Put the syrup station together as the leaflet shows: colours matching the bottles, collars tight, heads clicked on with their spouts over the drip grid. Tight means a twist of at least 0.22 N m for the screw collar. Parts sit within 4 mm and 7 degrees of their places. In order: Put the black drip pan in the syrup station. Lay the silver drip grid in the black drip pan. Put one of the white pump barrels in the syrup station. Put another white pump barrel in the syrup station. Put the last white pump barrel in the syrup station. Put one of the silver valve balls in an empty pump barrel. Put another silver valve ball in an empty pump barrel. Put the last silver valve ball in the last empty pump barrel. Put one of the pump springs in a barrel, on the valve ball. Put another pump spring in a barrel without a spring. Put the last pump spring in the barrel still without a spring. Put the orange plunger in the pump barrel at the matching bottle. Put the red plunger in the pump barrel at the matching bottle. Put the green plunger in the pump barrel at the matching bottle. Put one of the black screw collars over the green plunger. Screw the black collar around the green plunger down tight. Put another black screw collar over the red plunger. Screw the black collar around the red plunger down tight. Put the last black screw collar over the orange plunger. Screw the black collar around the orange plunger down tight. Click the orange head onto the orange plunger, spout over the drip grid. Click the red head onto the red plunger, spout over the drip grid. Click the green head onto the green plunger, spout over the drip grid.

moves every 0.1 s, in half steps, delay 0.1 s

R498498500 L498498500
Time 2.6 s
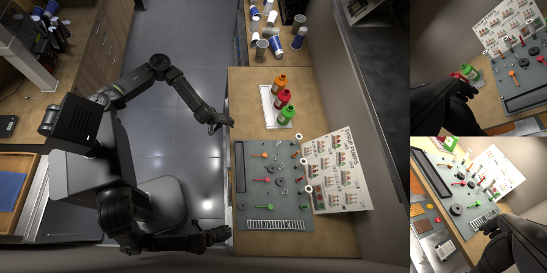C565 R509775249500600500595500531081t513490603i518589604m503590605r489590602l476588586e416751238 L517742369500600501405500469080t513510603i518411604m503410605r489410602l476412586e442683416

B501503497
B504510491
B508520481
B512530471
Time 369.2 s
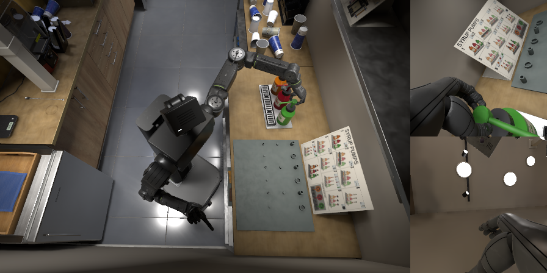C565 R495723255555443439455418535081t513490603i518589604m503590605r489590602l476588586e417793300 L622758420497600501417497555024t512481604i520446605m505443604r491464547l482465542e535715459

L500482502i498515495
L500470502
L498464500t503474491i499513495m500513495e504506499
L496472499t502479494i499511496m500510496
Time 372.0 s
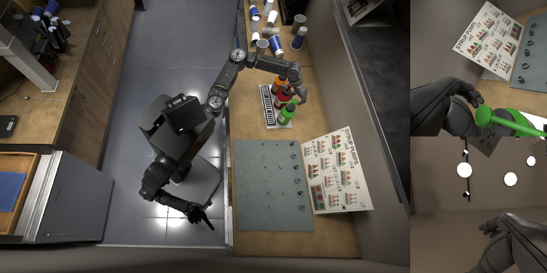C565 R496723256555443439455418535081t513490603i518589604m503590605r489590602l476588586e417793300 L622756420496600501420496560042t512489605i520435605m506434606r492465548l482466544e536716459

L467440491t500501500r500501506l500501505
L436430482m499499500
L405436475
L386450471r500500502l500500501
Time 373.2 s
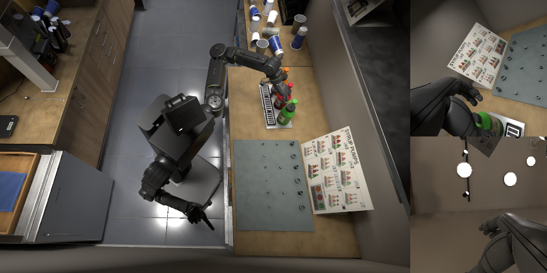C565 R495723256555443439455418535081t513490603i518589604m503590605r489590602l476588586e417793300 L589740412497600502420496560048t512491605i520430605m505430605r492466556l482467550e513714465

hold
hold
hold
hold
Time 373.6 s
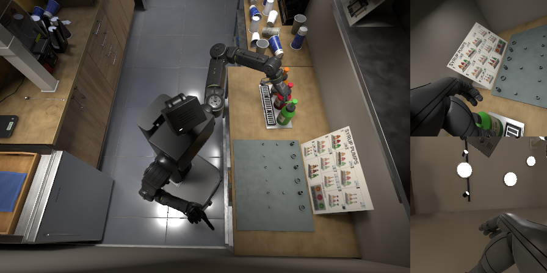C565 R496723256555443439455418535081t513490603i518589604m503590605r489590602l476588586e417793300 L589740412496600501420496560048t512491605i520430605m505430605r492466556l482467550e513714465

hold
hold
hold
hold
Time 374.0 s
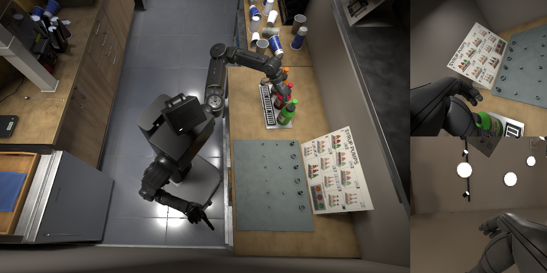C565 R496723256555443439455418535081t513490603i518589604m503590605r489590602l476588586e417793300 L589740412496600501420496560048t512491605i520430605m505430605r492466556l482467550e513714465

done
